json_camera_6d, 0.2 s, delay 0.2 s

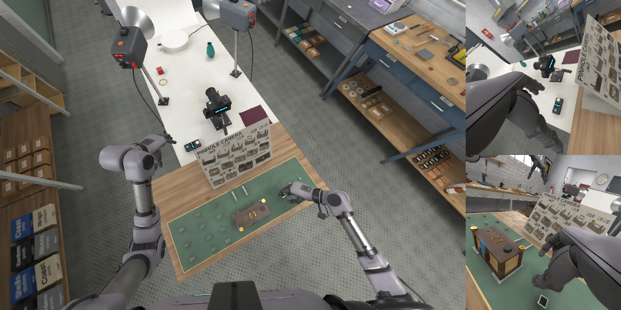R 257 208 765, -37 48 79, -74 -67 6, 23, tips 15 20 125, 23 73 125, 5 44 74, -11 40 66, -27 38 59. L -285 -9 669, 0 36 93, -29 89 -34, 96, tips 15 12 123, 26 -105 124, 5 -106 125, -16 -106 122, -40 -102 103. Base. Head -3 69. Camera 939, 0 -36 -93
{"right": {"position": [0.257, 0.208, 0.765], "rotation": [-0.558, 0.567, -0.606, -0.742, -0.668, 0.057], "gripper": 0.023, "thumb": [0.015, 0.020, 0.125], "index": [0.023, 0.073, 0.125], "middle": [0.005, 0.044, 0.074], "ring": [-0.011, 0.040, 0.066], "little": [-0.027, 0.038, 0.059]}, "left": {"position": [-0.285, -0.009, 0.669], "rotation": [0.956, 0.275, -0.105, -0.295, 0.892, -0.343], "gripper": 0.096, "thumb": [0.015, 0.012, 0.123], "index": [0.026, -0.105, 0.124], "middle": [0.005, -0.106, 0.125], "ring": [-0.016, -0.106, 0.122], "little": [-0.040, -0.102, 0.103]}, "base": [0.000, 0.000, 0.000], "head": [-0.050, 1.200]}

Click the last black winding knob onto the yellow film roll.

{"right": {"position": [0.336, 0.154, 0.790], "rotation": [-0.753, 0.221, -0.620, -0.488, -0.820, 0.300], "gripper": 0.023, "thumb": [0.015, 0.020, 0.125], "index": [0.023, 0.073, 0.125], "middle": [0.005, 0.044, 0.074], "ring": [-0.011, 0.040, 0.066], "little": [-0.027, 0.038, 0.059]}, "left": {"position": [-0.285, -0.009, 0.669], "rotation": [0.956, 0.275, -0.105, -0.295, 0.892, -0.343], "gripper": 0.096, "thumb": [0.015, 0.012, 0.123], "index": [0.026, -0.105, 0.124], "middle": [0.005, -0.106, 0.125], "ring": [-0.016, -0.106, 0.122], "little": [-0.040, -0.102, 0.103]}, "base": [0.000, 0.000, 0.000], "head": [-0.050, 1.200]}
